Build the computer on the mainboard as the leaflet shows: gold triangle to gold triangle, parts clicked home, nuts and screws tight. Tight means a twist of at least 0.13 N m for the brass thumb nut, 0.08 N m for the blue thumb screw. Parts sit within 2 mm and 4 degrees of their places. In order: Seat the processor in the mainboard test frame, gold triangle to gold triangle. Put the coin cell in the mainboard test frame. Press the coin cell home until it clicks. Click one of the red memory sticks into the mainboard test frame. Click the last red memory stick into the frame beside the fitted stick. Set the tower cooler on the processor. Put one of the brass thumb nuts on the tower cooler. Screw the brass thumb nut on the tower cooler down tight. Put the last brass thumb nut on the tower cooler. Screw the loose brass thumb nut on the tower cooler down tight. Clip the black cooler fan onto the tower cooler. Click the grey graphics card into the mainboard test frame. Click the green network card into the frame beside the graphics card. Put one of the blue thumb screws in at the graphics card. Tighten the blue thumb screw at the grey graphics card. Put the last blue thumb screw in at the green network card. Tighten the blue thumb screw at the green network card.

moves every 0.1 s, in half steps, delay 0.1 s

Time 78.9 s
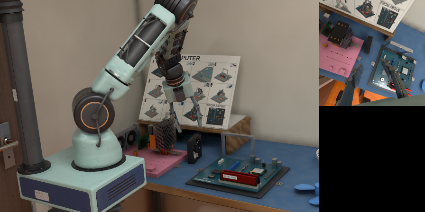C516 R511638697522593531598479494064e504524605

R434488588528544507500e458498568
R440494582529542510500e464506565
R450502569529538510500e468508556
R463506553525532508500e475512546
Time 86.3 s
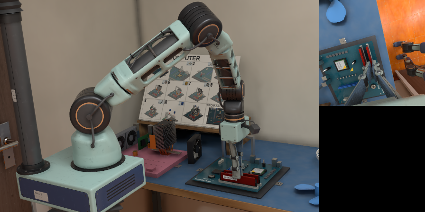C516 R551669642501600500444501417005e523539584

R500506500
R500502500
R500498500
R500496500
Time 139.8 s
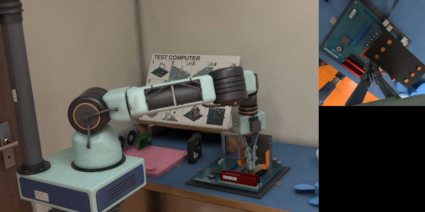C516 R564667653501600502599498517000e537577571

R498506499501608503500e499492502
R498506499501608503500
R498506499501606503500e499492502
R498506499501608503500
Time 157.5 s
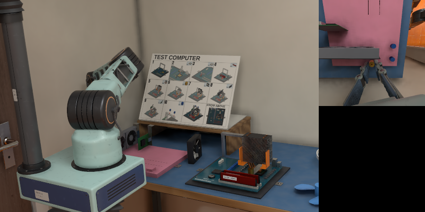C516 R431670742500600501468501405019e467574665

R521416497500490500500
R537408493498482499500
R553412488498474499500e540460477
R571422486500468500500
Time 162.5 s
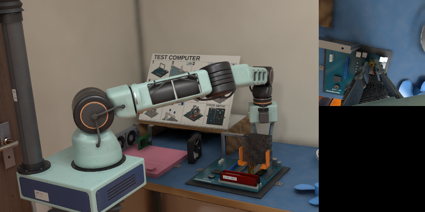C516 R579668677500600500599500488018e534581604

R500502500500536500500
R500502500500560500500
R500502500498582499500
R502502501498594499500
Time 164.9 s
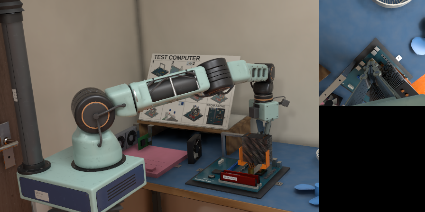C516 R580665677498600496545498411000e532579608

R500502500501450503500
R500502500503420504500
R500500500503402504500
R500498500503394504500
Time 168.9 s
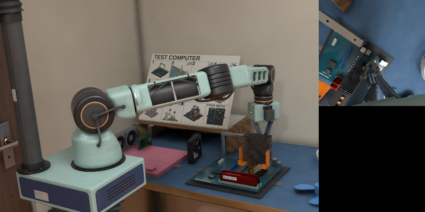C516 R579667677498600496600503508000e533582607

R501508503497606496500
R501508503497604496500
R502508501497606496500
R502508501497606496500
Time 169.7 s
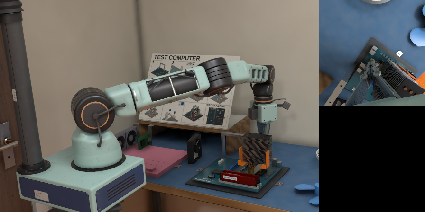C516 R579667677498600497509497400000e532579608

R502508501495606496500e496496507
R502508501497606496500
R503506499497602496500
R503504499498578499500
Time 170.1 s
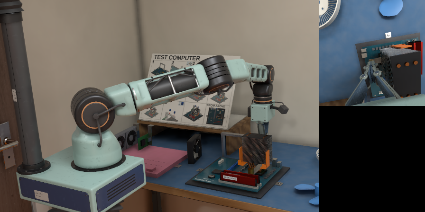C516 R579667677498600497436497423000e532577609

R503500499498550499500
R502496501498510499500
R499492502500474500500
R497494501502438501500
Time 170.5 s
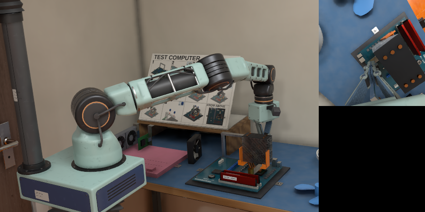C516 R580666677498600496420496440000e532577610

R501496498503412504500
R501500498503400504500
R500502500503396504500
R500500500501396503500
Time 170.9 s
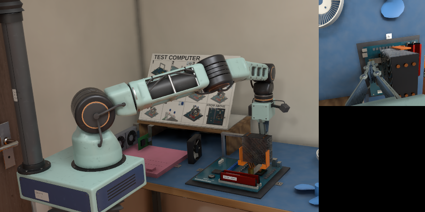C516 R580666677498600497474496404000e532578608

R500500500501398503500
R500500500503396504500
R500500500503396504500
R502500501503398504500
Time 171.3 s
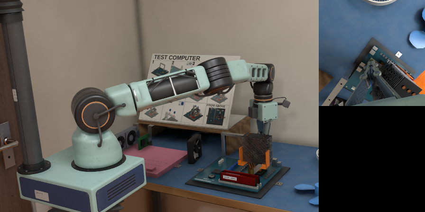C516 R580666677498600496550498413000e532580608

R500502500503398504500
R500502500503396504500
R500500500503396504500
R500498500503398504500
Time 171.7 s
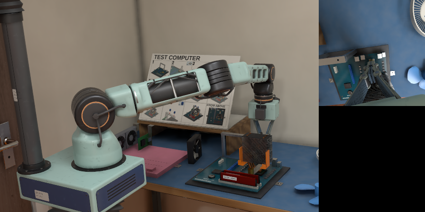C516 R580666677498600496596501474000e533581608

R500500500503396504500
R500500500503396504500
R500500500503396504500
R500500500503396504500e502510496
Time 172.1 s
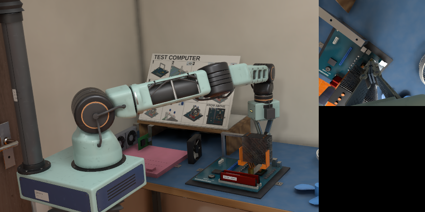C516 R580666677498600496587504549000e533582607

R500502500503396504500
R500502500503398504500
R500500500504398502500
R500500500503396504500
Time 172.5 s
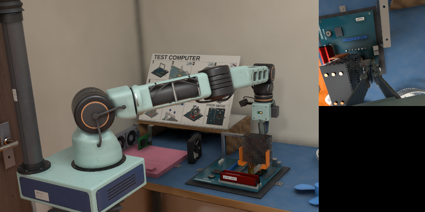C516 R580666677498600497527504596000e533584606

R500500500501396503500
R499500502501396503500
R500500500503402504500
R500506500503424504500
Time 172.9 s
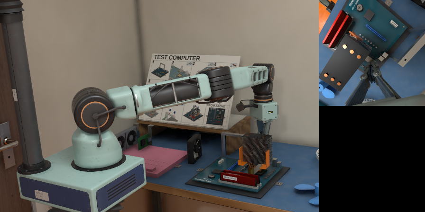C516 R580666677498600496451502587000e533585607

R501512498502452501500
R500510500500476500500
hold
hold
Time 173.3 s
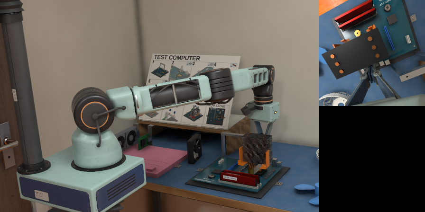C516 R580667677498600497426501567000e534585606

R500506500500516500500
R500508500498538499500
R500508500496566498500e498508504
R500508500497592496500
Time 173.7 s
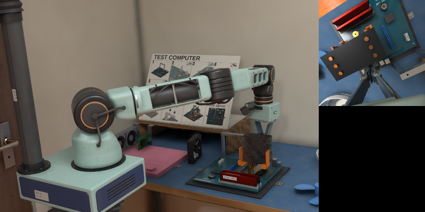C516 R580667677498600497440502580000e533586607

R500508500497604496500
R500508500497606496500
R499508502497606496500
R501508503499604497500
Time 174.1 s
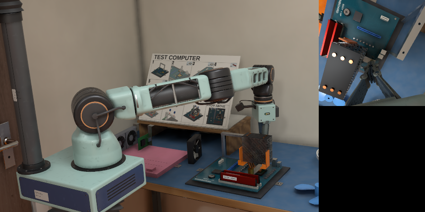C516 R580667677499600496512504599000e533585607

R501508503499606497500
R500508500496606498500
R500508500496606498500
R500508500497606496500
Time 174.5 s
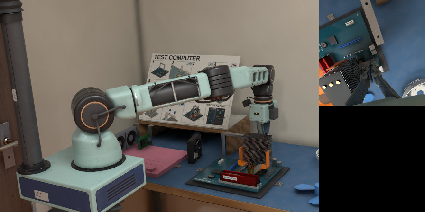C516 R580667677498600496578504562000e533583608

R500508500497604496500
R500508500497606496500
R499508502497606496500e500502500
R501508503497606496500
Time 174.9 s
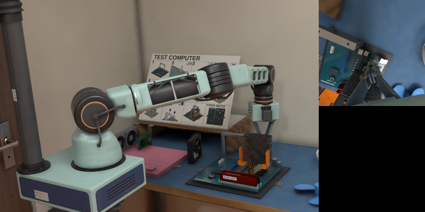C516 R580667677498600497599502489000e533582607

R501508503497606496500
R502508501497606496500
R500508500497606496500
R500508500497608496500
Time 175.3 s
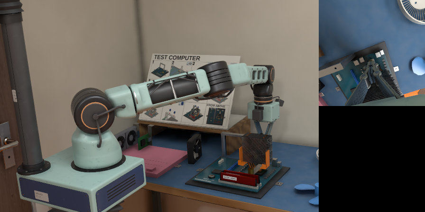C516 R580667677498600497563499422000e533581608

R499508502497606496500
R501508503497606496500
R501508503497606496500
R501508503497606496500
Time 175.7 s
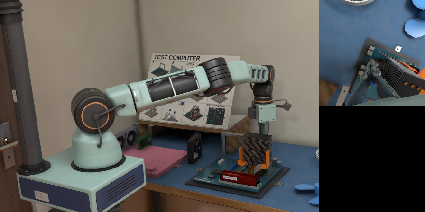C516 R579667677498600497489496401000e532579609

R502508501497606496500
R502506501499602497500e501498503
R500504500498578499500
R500500500498550499500
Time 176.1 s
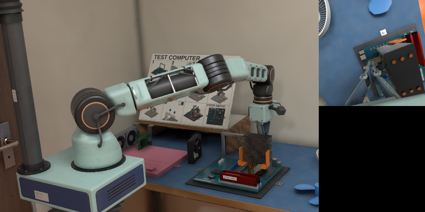C516 R580667677498600497425496434000e532577609

R500496500498510499500
R500492500500474500500
R499492502502438501500
R500498500503410504500
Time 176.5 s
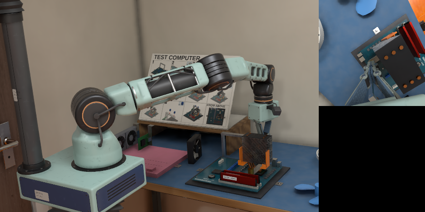C516 R580666677498600496427496432000e532577609

R500502500503400504500
R502500501503398504500
R500500500503398504500
R500500500503398504500
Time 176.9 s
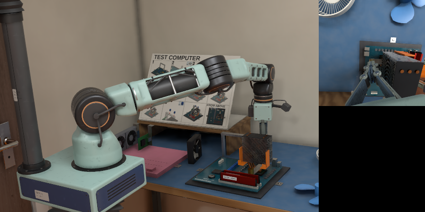C516 R580666677498600497493497400000e532579608

R501500498501396503500
R500500500503396504500
R499500502503396504500
R501502498503396504500
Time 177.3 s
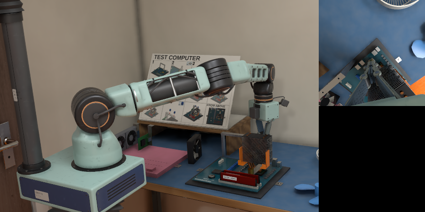C516 R580666677497600496565499424000e533580608

R500500500503398504500e502512492
R500500500504398502500
R499500502503396504500
R500500500503396504500
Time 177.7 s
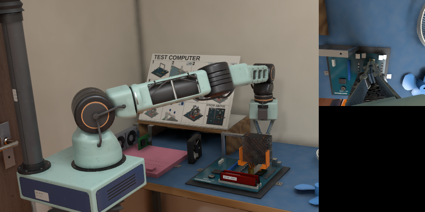C516 R579666677498600497600502493000e533582607

R502500501503396504500
R501500498501398503500
R500500500501396503500
R499500502503396504500
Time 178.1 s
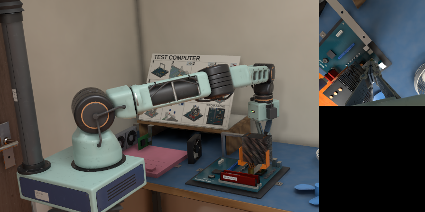C516 R580666677498600496575504566000e533583607

R500500500503398504500
R500500500503398504500
R500500500503398504500
R500502500503396504500
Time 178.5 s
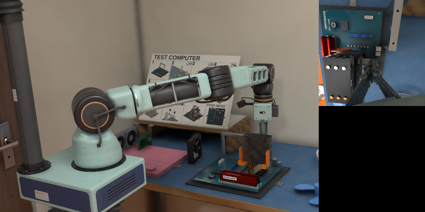C516 R580666677498600497507504600000e533584607

R500502500503396504500
R500502500501402503500
R500506500501424503500
R500512500501452503500
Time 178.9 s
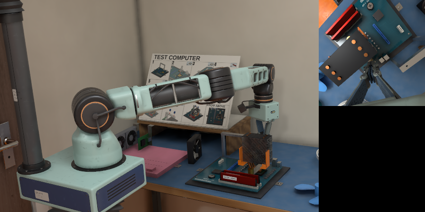C516 R580666677498600496438502578000e533585607

R500508500500476500500
R500504500
R500504500500500500500
hold
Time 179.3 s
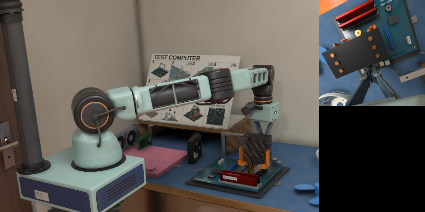C516 R580667677498600496426501567000e533586607

R500504500500504500500
R500506500500518500500e502510501
R500508500498536499500
R500508500498564499500
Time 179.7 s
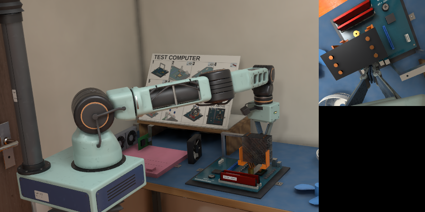C516 R580667677498600497435501576000e534586606

R500508500497592496500
R500508500497604496500
R500508500497606496500
R500508500497606496500
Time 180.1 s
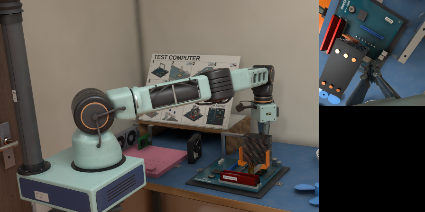C516 R580667677498600497502503600000e533585606

R500508500497606496500
R502508501499606497500
R501508503499606497500
R501508503496608498500e496506503
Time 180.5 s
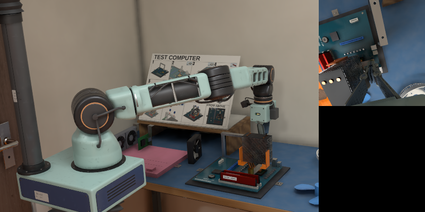C516 R579667677498600497572504569000e533584607

R501508503497606496500
R501508503497604496500
R501508503497606496500
R501508503497606496500
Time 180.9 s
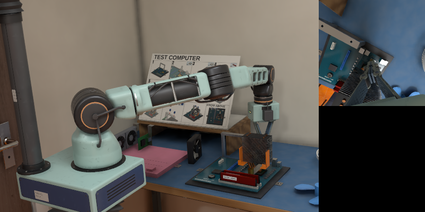C516 R579667677498600496600502498000e533583608

R502508501497606496500
R502508501497606496500
R502508501497606496500
R502508501497606496500
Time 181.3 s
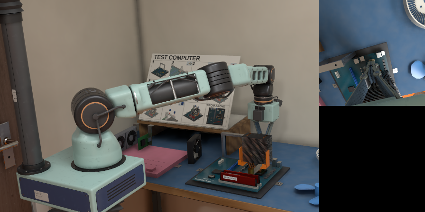C516 R579667677497600497570499428000e533582608

R502508501497606496500
R502508501497604496500
R502508501495604496500
R502508501495606496500e498500504
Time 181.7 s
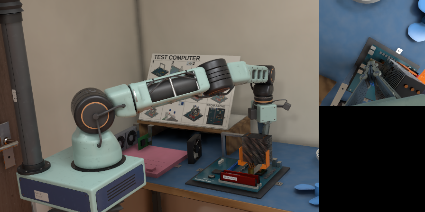C516 R579667677497600497499497400000e532580609

R502508501497606496500
R503508499497606496500
R503506499497602496500
R503504499497580496500
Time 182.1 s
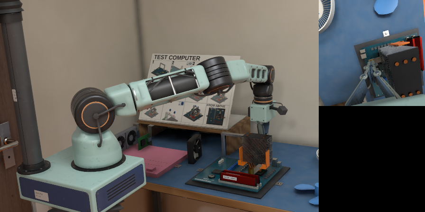C516 R579667677498600497430496429000e532578609

R503500499498550499500
R503496499500510500500
R500492500500474500500
R500492500502438501500
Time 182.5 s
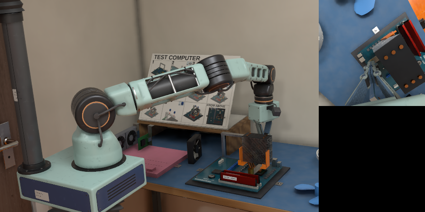C516 R580666677498600497422496437000e532577609

R499498502503410504500
R500502500503400504500
R500502500501398503500
R500500500501396503500
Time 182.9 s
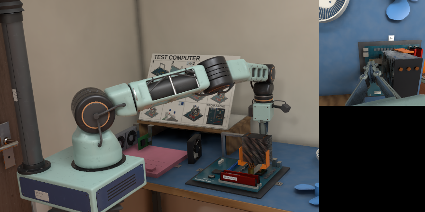C516 R580666677498600497483496401000e532579609

R500500500503396504500
R500500500503396504500
R500500500503396504500
R500500500503396504500
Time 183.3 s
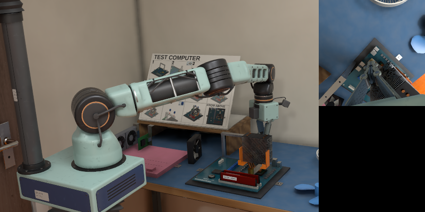C516 R580666677498600496558498419000e533580608

R500500500503398504500
R500500500503398504500
R500500500503396504500
R500500500503396504500e502514492
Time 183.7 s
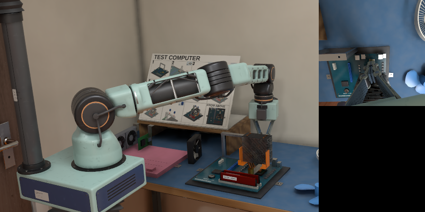C516 R580666677497600496599502484000e533582608

R500500500504398502500
R500502500503398504500
R500500500501396503500
R500500500501396503500
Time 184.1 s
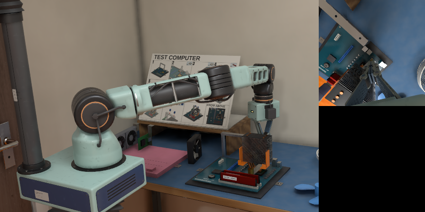C516 R580666677498600496582504557000e533584607

R500500500503396504500
R500500500503398504500
R500500500503398504500
R500500500503396504500
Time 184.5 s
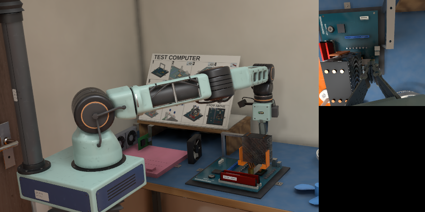C516 R580666677498600497518504598000e533584607

R501500498503396504500
R500500500503398504500
R500502500501402503500
R499508502501422503500
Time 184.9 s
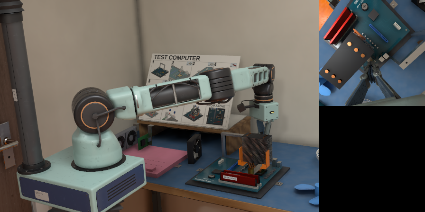C516 R580666677498600497444502583000e534585606

R499512502502450501500
R500508500500478500500
R501504498500494500500
hold
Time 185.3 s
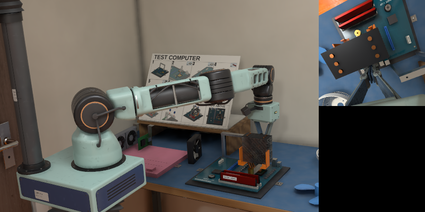C516 R579667677498600497426501567000e534586606

hold
R500506500498516499500
R500508500498536499500
R501508498498566499500
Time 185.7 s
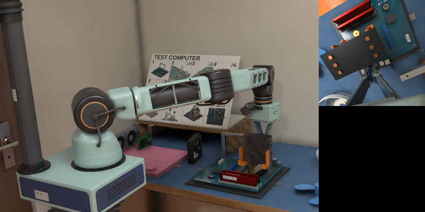C516 R580667677498600497435501576000e534586607

R501508498497592496500e502508501
R500508500497604496500e501508498
R500508500497606496500e499498502
R500508500496606498500e496498503
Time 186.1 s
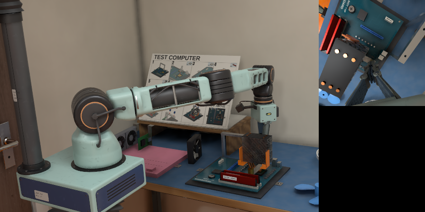C516 R580667677498600497502503600000e534586606

R500508500496606498500
R500508500497606496500
R500508500497606496500
R499508502499606497500
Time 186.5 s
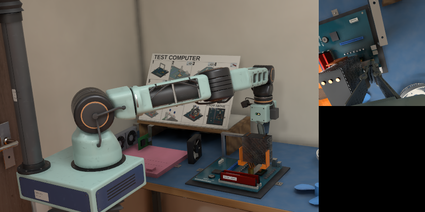C516 R580667677498600496571504570000e533585607

R499508502497606496500
R501508503497606496500
R501508503497608496500
R501508503497606496500
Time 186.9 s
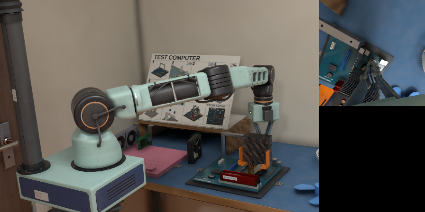C516 R579667677498600496600502499000e533583607

R501508503497606496500
R501508503497606496500
R502508501497606496500
R502508501497604496500
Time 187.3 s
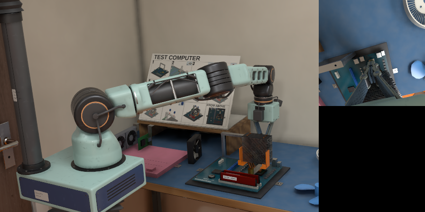C516 R579667677498600496570499428000e533582608

R502508501497606496500e499502497
R502508501497606496500
R502508501497606496500
R502508501497606496500
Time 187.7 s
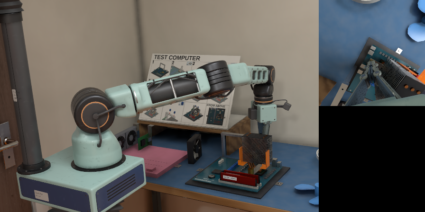C516 R579667677497600497499497400000e533581608

R502508501497606496500
R502508501497606496500
R502506501497600496500
R502504501497578496500
